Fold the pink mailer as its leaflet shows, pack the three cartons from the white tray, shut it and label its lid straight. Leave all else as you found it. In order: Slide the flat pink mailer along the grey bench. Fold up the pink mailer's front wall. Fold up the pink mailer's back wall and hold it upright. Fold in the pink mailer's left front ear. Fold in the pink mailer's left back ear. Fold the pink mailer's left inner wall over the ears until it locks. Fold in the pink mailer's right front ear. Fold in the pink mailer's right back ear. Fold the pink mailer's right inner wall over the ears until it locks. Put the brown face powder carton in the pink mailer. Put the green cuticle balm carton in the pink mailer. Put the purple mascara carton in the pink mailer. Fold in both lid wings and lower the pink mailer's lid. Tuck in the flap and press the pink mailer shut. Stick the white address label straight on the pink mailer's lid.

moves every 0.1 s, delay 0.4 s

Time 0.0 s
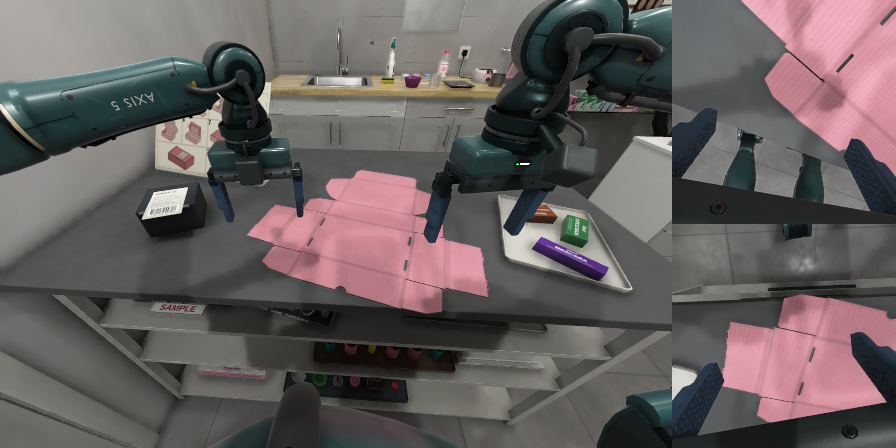C539 R547562316500600499401500488110e615518285 L468570339500600500599500512110e408526295

hold
R497503505500511500500 L498501496500500496500
R492507512500529499500 L495503491499499491500
R488510517499540499500 L492505488498498487500
R488511519499543499500e485491512 L492504487498498486500
R489511519500543499500e484490511 L493504487498498486500
R488510518500544499500e484492512 L494503487497498486500
R488510518499544499500e484494512 L493504487497498487500
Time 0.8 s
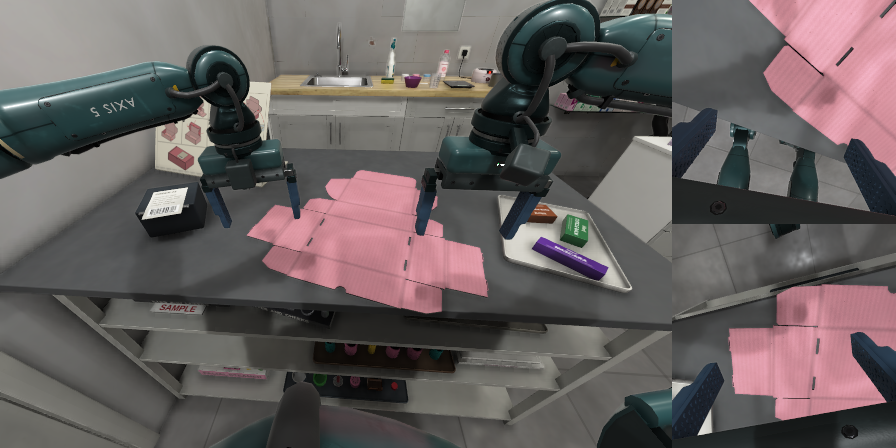C539 R544564320501600499403501524110e611517288 L467571335512599499598488514110e401529292

R488511519499543499500e484495512 L493504487498498487500
R488511518499543500500e484496511 L493503487498498486500
R488511518499543500500 L492502487498498486500
R488510518499543500500 L492503487498499486500
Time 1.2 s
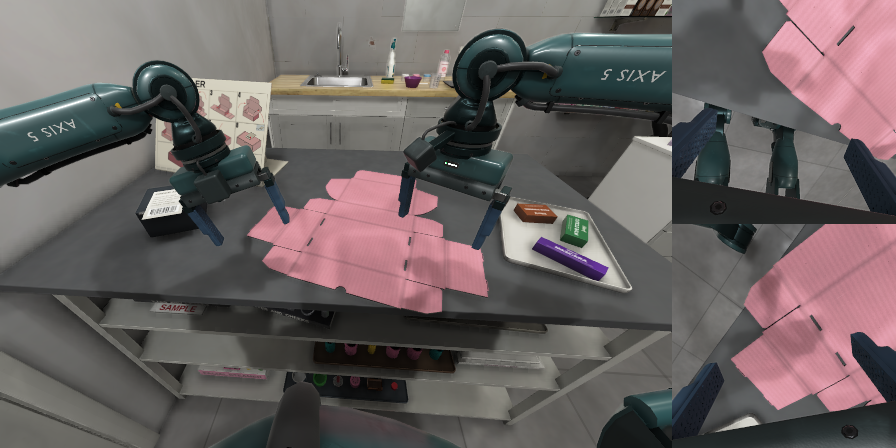C539 R539569328501600497438504578110e604513293 L463573330532595496594469517110e390536285

R487510518499543500500 L492503487498499486500
R487511518499543500500e484497509 L492503487498498487500
R487511519499543501500e484496508 L492503487498498487500
R487510519499544501500 L492502487498498486500
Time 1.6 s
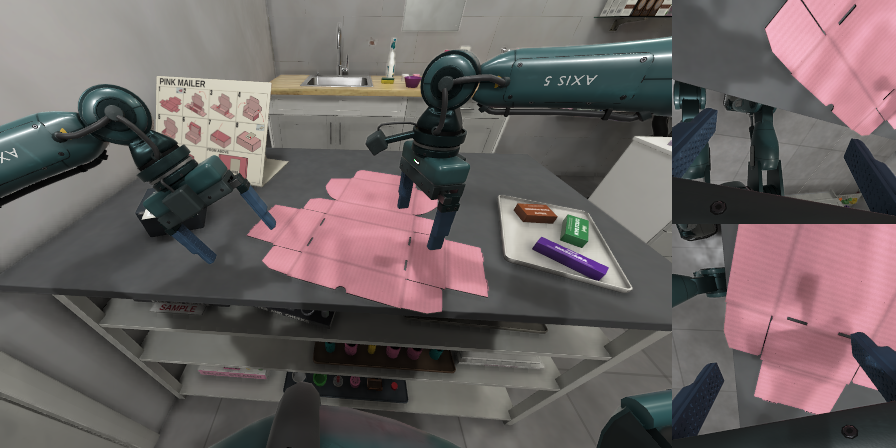C539 R534574336499600494498506600110e597512298 L460574324551586495585451521110e380543275

R488511519499544501500 L492502488498498486500
R487511519499543501500 L492502488498498487500
R488511519499543501500 L492502487497499487500
R488510519500543502500e484498506 L492502487497499486500
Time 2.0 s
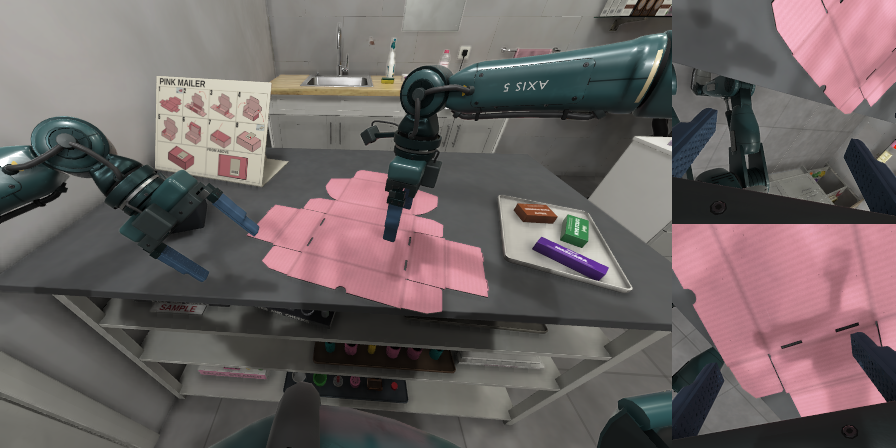C539 R529579345495600494559508580110e590511302 L457575318568573495572435525110e373548264

R487511519500543502500e483496505 L491502488498498486500
R487510520500543502500e486504508 L491502488498498486500
R488511520499543501500e487508509 L491501488498498486500
R492509515499532501500e489505506 L494501491499499490500
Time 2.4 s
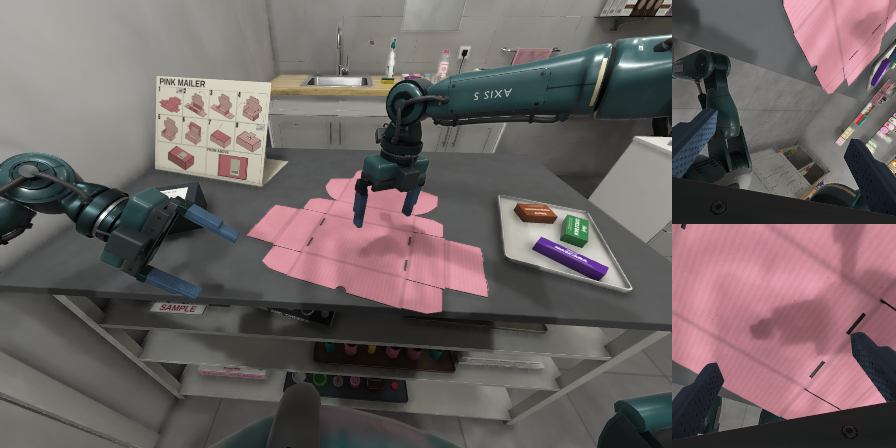C539 R524583353490599498596510527110e584511306 L453576313581558494557423529110e369552253

R496503506500515501500e495501502 L497500496
hold
hold
R500502500
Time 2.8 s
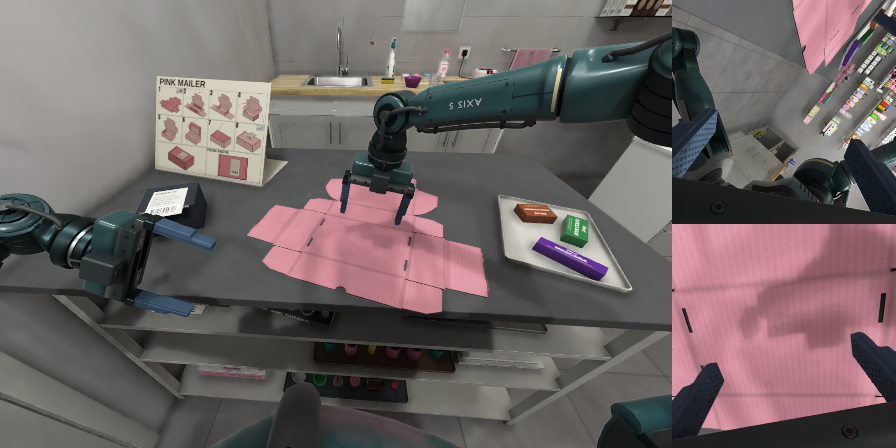C539 R519588361489599503595512470110e577513309 L449577308591541496540414532110e366553243

R500512501
R500523501
R499526501e499515507
R499524501e501518507
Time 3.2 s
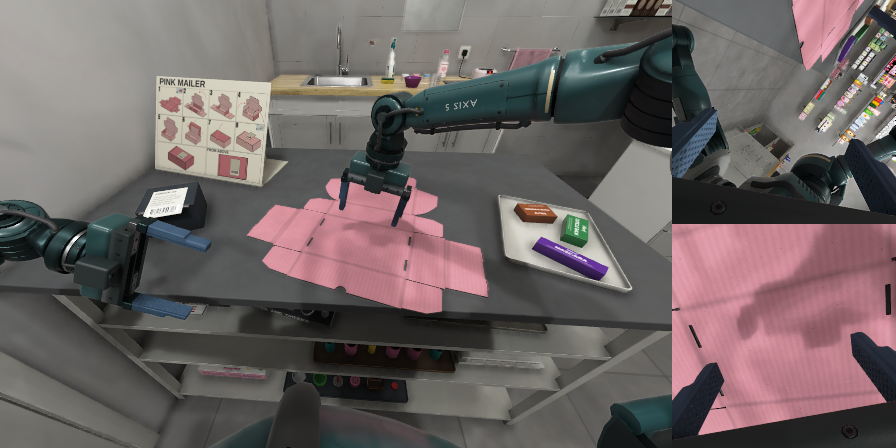C539 R518588361488599504593513467110e577513309 L449577308591541495540414532110e366553243

R500518501e502515505
R500513501
R500510500
R500512500
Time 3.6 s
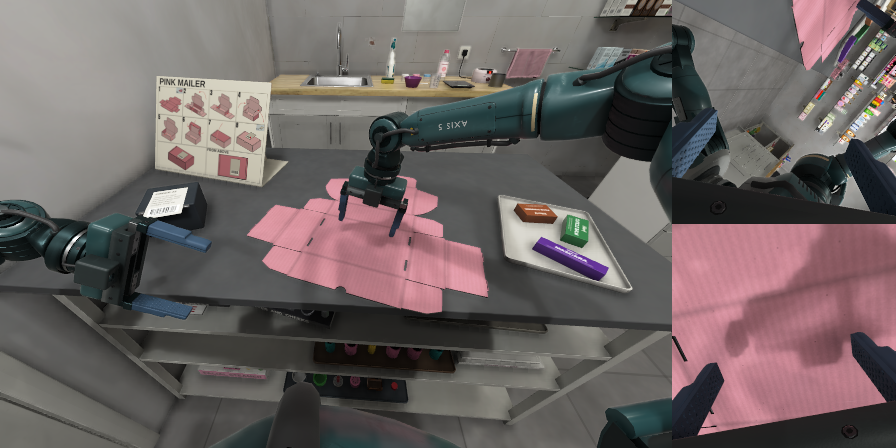C539 R518598362488599504594512467110e577519312 L449577308591541495540414532110e366553243

R500512500 L500501501
R500512500500500501500
R500511500
hold
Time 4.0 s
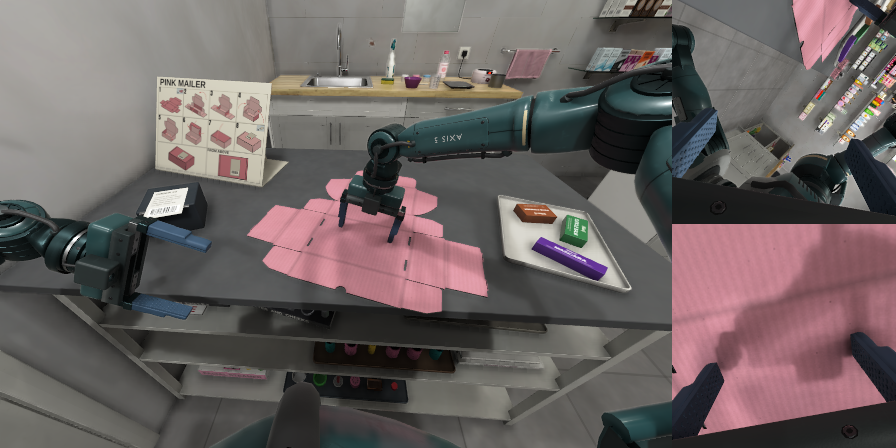C539 R518601362489599504594511467110e577521313 L449577308591541495540414532110e366553243

R499510499
R496507491500498503500
R492505482500495503500
R489505474500494504500
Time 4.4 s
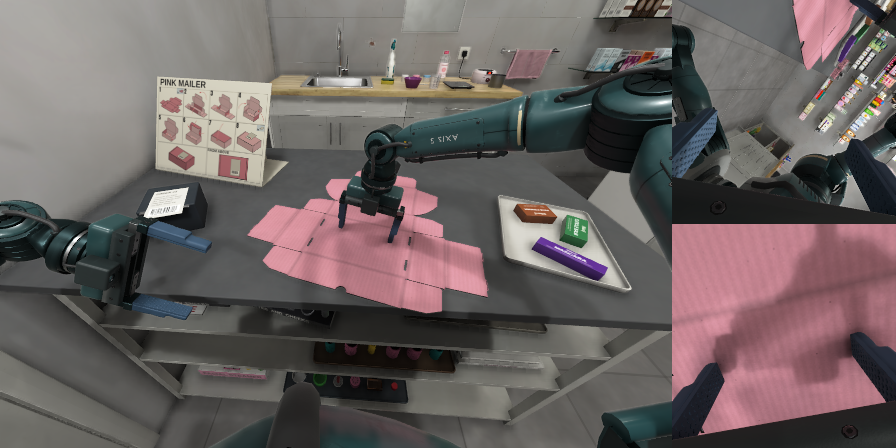C539 R518601362491600504594509467110e576521313 L449577308591541495540414532110e366553243

R489505472500494504500
R489505472499494503500
R488506472499493502500 L501501500
R485506474499492502500 L505508500
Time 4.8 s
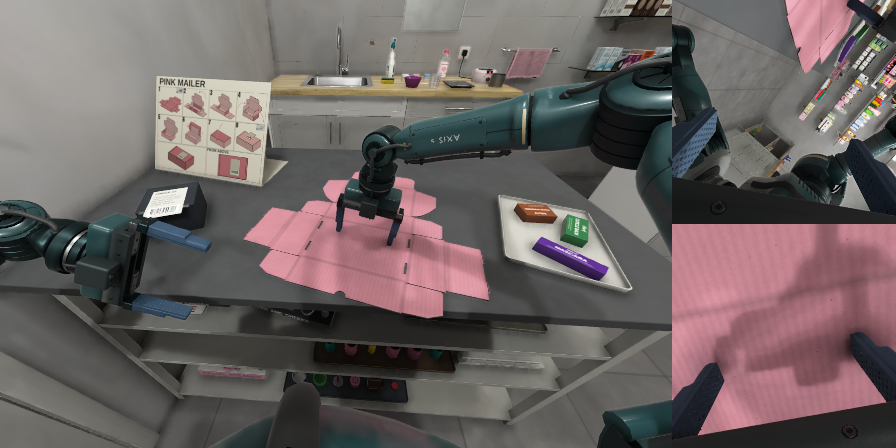C539 R516601356491599504596510473110e577519312 L449577308591541495540414532110e366553243

R482506477499491503500 L508516499
R480506478498491503500 L510519499
R481506480498491503500 L510517500
R487506486499494503500 L506511500
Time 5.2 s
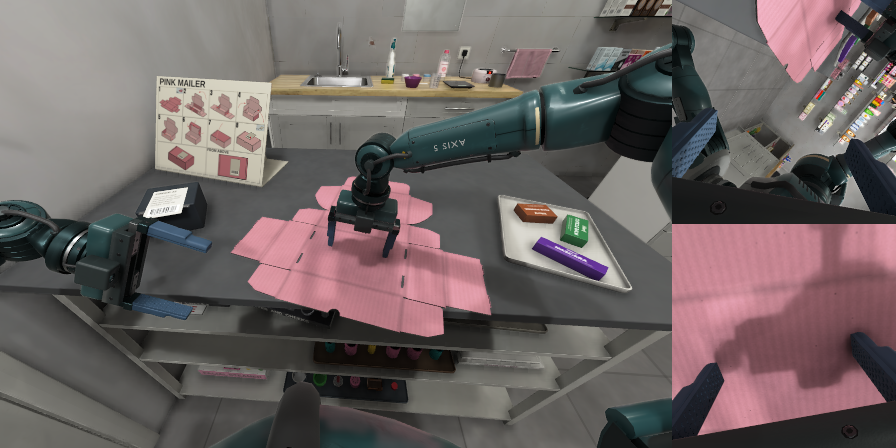C539 R511601346491600503598510484110e577517311 L450578308591541495540414532110e366554243

hold
R497505497 L500501500
hold
hold
